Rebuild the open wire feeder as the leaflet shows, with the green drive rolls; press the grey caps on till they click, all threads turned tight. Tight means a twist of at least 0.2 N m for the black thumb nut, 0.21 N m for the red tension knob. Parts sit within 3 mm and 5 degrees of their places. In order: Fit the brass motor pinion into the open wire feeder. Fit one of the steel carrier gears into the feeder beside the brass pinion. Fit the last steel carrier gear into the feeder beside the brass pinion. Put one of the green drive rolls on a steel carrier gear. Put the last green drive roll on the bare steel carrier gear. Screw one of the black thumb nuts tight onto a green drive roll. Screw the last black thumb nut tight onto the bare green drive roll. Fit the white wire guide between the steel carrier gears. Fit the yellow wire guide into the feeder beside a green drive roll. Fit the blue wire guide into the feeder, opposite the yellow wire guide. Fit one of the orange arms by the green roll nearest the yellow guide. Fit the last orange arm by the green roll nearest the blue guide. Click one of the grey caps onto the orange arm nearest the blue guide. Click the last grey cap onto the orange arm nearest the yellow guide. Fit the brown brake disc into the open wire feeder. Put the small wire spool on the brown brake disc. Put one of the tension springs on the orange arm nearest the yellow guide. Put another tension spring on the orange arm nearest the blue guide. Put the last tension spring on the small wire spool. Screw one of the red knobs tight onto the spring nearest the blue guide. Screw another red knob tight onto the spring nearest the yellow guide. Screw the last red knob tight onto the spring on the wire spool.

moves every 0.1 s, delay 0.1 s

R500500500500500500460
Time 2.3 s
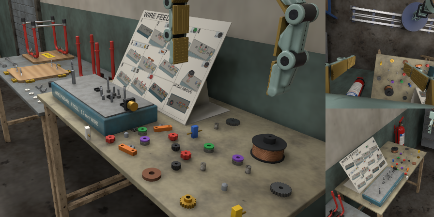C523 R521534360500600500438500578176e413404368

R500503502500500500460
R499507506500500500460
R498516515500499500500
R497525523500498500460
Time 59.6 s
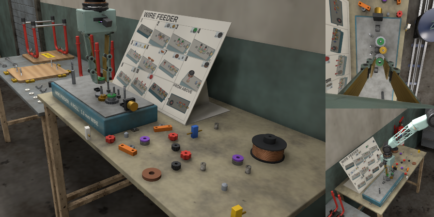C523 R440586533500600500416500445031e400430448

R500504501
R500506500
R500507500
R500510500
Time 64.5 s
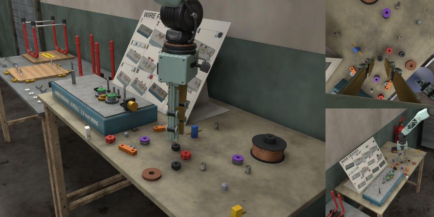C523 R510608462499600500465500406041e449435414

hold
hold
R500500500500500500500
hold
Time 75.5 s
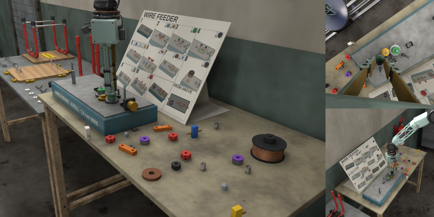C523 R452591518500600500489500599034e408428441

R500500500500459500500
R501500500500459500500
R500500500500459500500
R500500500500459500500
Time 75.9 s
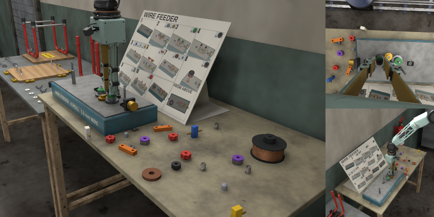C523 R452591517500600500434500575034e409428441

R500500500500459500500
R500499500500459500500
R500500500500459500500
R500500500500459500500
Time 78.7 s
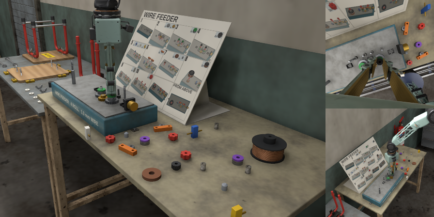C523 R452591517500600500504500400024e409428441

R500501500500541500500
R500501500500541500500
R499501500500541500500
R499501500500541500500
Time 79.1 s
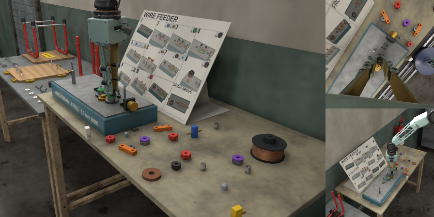C523 R452591517500600500446500416024e409428441

R499501500500542500500
R500501500500542500500
R499501500500541500500
R499501500500541500500
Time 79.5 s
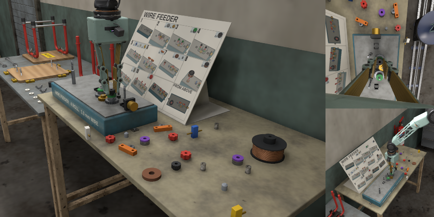C523 R452591517500600500405500469024e409428441

R499501500500541500500
R500501500500541500500
R500501500500541500500
R499501500500541500500
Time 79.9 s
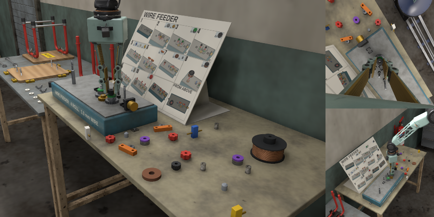C523 R452591517500600500402500522024e409428441

R499501500500541500500
R499501500500541500500
R499501500500541500500
R499501500500541500500
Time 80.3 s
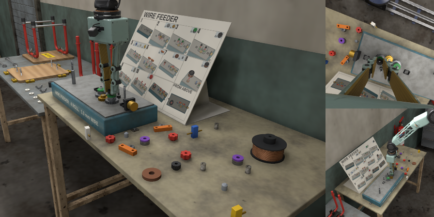C523 R452591517500600500433500574024e409428441

R499501500500541500500
R499501500500541500500
R499501500500541500500
R499501500499541500500
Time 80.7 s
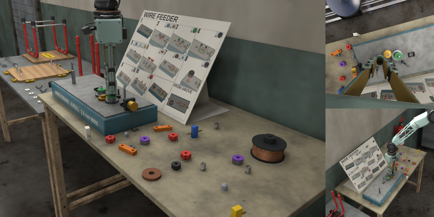C523 R452591517500600500487500599024e409428441

R499501500499541500500
R499501500500541500500
R499501500500541500500
R499501500500542500500
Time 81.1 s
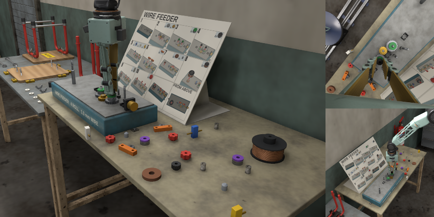C523 R452591517500600500553500585024e408428441

R499501500500542500500
R499501500500541501500
R499501500500541501500
R500501500500541500500
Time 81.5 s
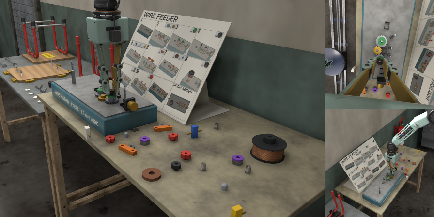C523 R452591517500600500589500545024e409428441

R499501500500541500500
R499501500500541500500
R499501500500541500500
R499501500500533500500
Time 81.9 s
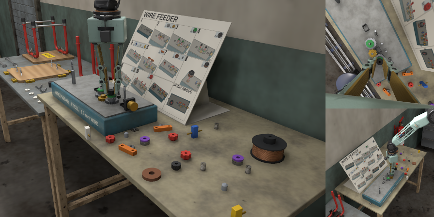C523 R452591517500600500599500486024e408428441

R500501500500518500500
hold
hold
R499501500500496500510
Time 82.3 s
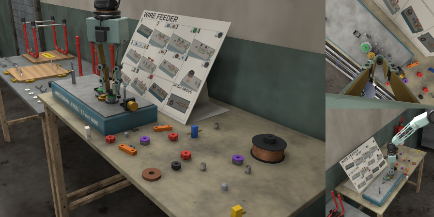C523 R452591517500600500596500471024e409428441

R499501500500491500500
R499501500500478500500
R500500501500466500500
R501499500500459500500
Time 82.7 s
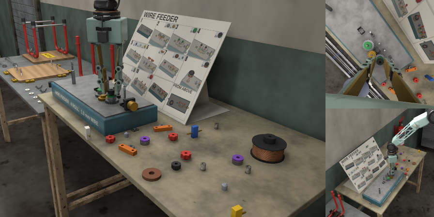C523 R452591518500600500600500500034e408428441

R500500500500458500500
R500500500500459500500
R500500500500459500500
R500500500500459500500
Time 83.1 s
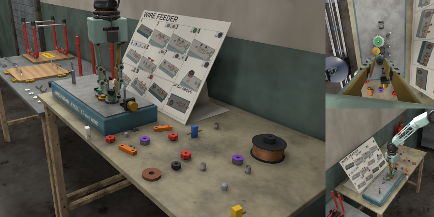C523 R452591517500600500577500564034e408428441

R500500500500459500500
R500500500500459501500
R500500500500459501500
R500500500500459500500
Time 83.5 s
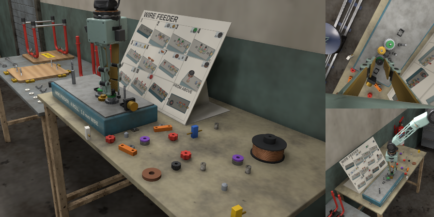C523 R452591517500600500534500594034e409428441

R500500500500459500500
R500500500500459500500
R501501500500458500500
R500500500500458500500
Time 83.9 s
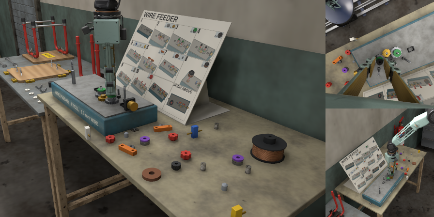C523 R452591517500600500474500596034e409428441

R500500500500459500500
R500500500500459500500
R500500500500459500500
R500500500500459500500
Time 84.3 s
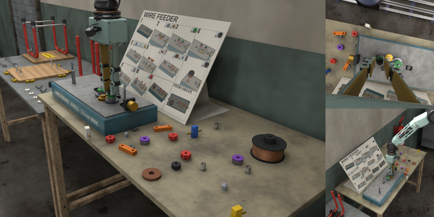C523 R452591517500600500423500564034e409428441

R500500500500459500500
R500500500500459500500
R500500500500459500500
R500500500500459500500
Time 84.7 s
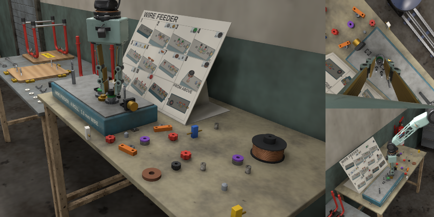C523 R452591517500600500400500508034e409428441

R500500500500459500500
R500500500500459500500
R500500500500459500500
R500500500500459500500
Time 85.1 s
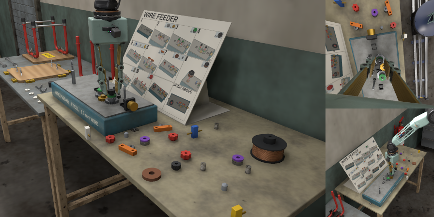C523 R452591517500600500414500449034e409428441

R500500500500459500500
R500500500500459500500
R500500500500459500500
R500500500500459500500
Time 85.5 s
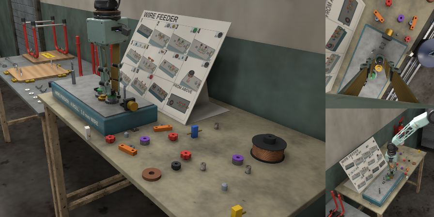C523 R452591517500600500458500409034e409428441

R500500500500459500500
R500500500500459500500
R500500500500459500500
R500500500500459500500
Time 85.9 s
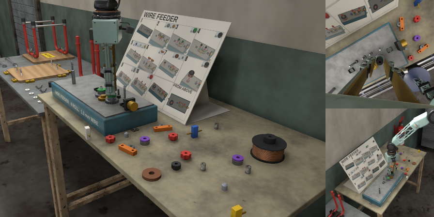C523 R452591517500600500518500402034e408428441

R500500500500459500500
R500500500500459500500
R500500500500465500466
hold
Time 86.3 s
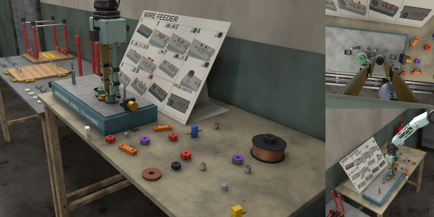C523 R452591517500600500569500428034e408428441

R500500500500504500500
R500500500500524500500
R500500500500536500500
R500500500500541500500
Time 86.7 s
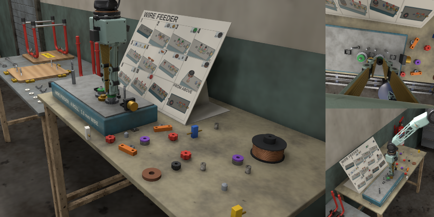C523 R452591517500600500542500409024e408428441

R500500500500542500500
R499500500500542500500
R499500500500541500500
R499500500500541500500
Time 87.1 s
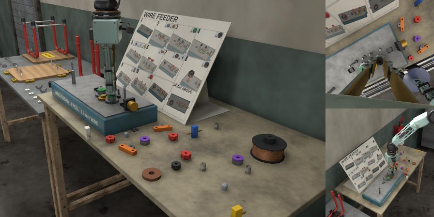C523 R452591517500600500489500401024e409428441

R500500500500541500500
R500500500500541500500
R500500500500541500500
R499500500500541500500
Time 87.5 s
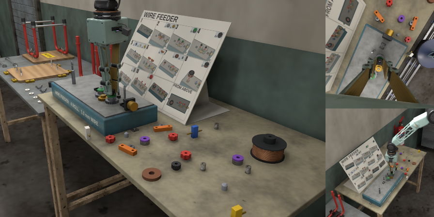C523 R452591517500600500428500430024e409428441

R499500500500541500500
R499500500500541500500
R500500500500542500500
R500500500500542500500
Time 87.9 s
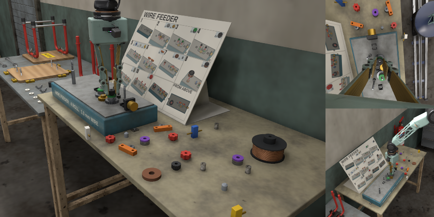C523 R452591517500600500403500477024e409428441

R499500500500541500500
R499500500500541500500
R499500500500541500500
R500500500500541500500
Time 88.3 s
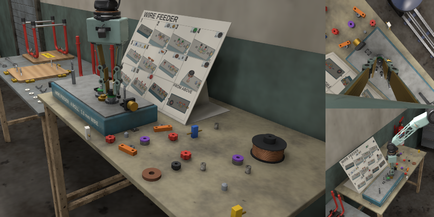C523 R452591517500600500407500537024e409428441

R500500500500541500500
R499500500500541500500
R499500500500541500500
R499500500500541500500
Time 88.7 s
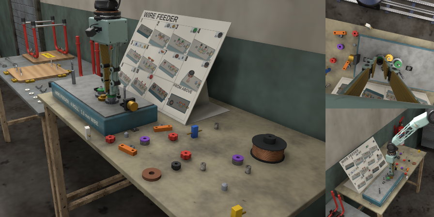C523 R452591517500600500445500583024e409428441

R499500500500541500500
R499500500500541500500
R499500500500541500500
R499500500500541500500
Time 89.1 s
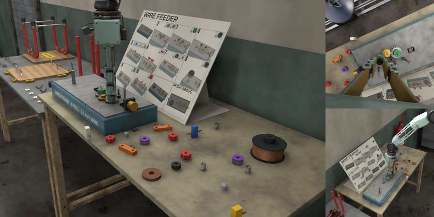C523 R452592517500600500503500600024e409428441

R499500500500541500500
R499500500500541500500
R499500501500541500500
R499500501500541500500
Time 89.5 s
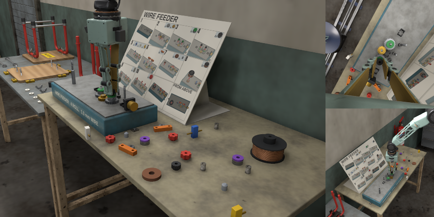C523 R452592517500600500565500576024e409428441

R499500500500541500500
R500500500500541500500
R500500500500542501500
R499500500500541501500
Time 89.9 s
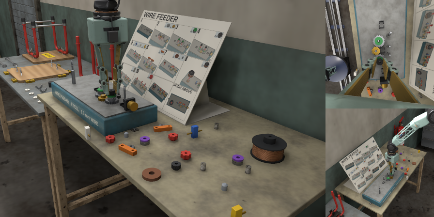C523 R452592517500600500595500531024e409428441

R499500501500541500500
R499500501500541500500
R500500500500534500500
R500500500500518500500
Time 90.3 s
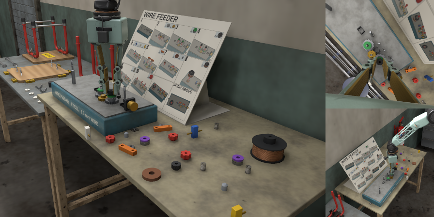C523 R452592517500600500597500475024e409428441

hold
hold
R499500500500496500510
R499500500500491500500
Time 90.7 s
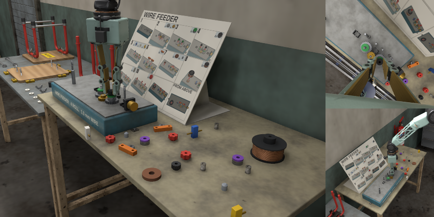C523 R452592517500600500596500472024e409428441

R499500500500479500500
R500500500500466500500
R501500500500459500500
R501500500500459500500
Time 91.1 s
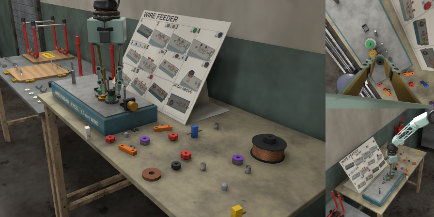C523 R452592517500600500597500523034e408428441

R500500500500459501500
R500500500500459501500
R500500500500459500500
R500500500500459500500
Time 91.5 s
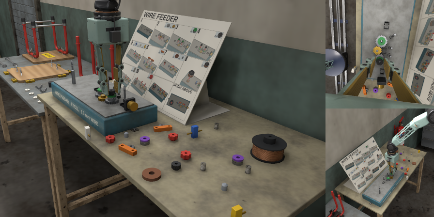C523 R452592517500600500567500575034e409428441

R500500500500459500500
R500500500500459500500
R500500500500459500500
R500499500500459500500
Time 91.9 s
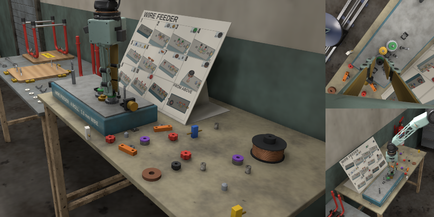C523 R452591517500600500519500598034e409428441

R500500500500459500500
R500500500500459500500
R500500500500459500500
R500500500500459500500
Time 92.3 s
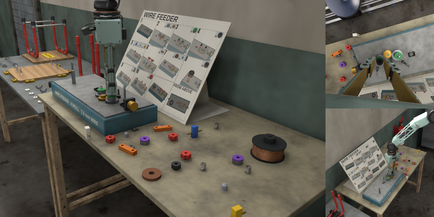C523 R452592517500600500459500591034e409428441

R500500500500459500500
R500500500500459500500
R500501500500459500500
R500500500500459500500
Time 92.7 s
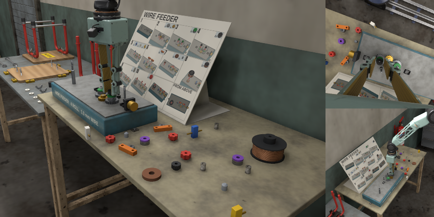C523 R452591517500600500414500552034e409428441

R500500500500459500500
R500500500500459500500
R500500500500459500500
R500500500500459500500
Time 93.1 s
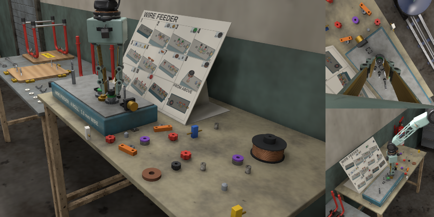C523 R452592517500600500400500493034e409428441

R500500500500459500500
R500500500500459500500
R500500500500459500500
R500500500500459500500
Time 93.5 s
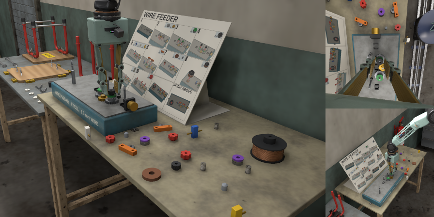C523 R452592517500600500422500437034e409428441

R500500500500459500500
R500500500500459500500
R500500500500459500500
R500500500500459500500
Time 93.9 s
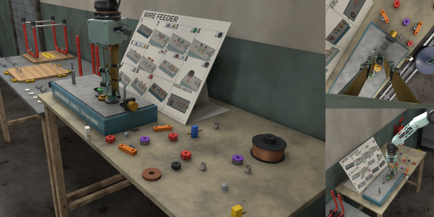C523 R452591517500600500472500404034e409428441

R500500500500459500500
R500500500500459500500
R500499500500459500500
R500500500500459500500
